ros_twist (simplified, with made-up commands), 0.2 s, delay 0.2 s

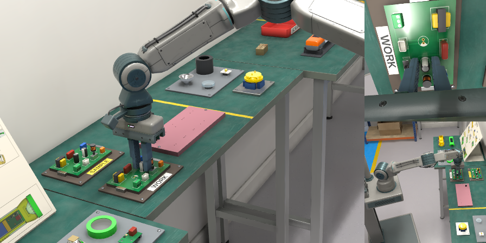R 687 23 31, 1 -1 -100, 96 -26 1, 18. Camera 228 1155 700, 27 -86 -42, -96 -27 -7

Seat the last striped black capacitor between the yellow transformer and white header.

twist: {linear: {x: 0.007, y: -0.053, z: 0.058}, angular: {x: 0.00, y: 0.00, z: 0.00}}
gripper: {position: 0.025}
